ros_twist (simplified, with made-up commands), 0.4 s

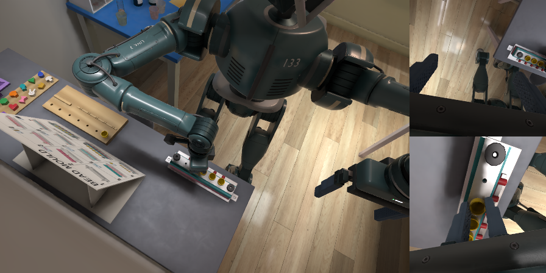R 347 -80 79, 0 -1 -100, -93 -36 0, 22. L 416 242 359, 0 1 -100, 0 -100 -1, 110. Base. Camera 635 -37 773, -50 -6 -86, -34 93 13

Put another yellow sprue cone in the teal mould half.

right_twist: {linear: {x: 0.000, y: 0.000, z: -0.009}, angular: {x: 0.00, y: 0.00, z: 0.00}}
right_gripper: {position: 0.032}
left_twist: {linear: {x: 0.000, y: 0.000, z: 0.000}, angular: {x: 0.00, y: 0.00, z: 0.00}}
left_gripper: {position: 0.110}
cmd_vel: {linear: {x: 0.000, y: 0.000}, angular: {z: 0.000}}
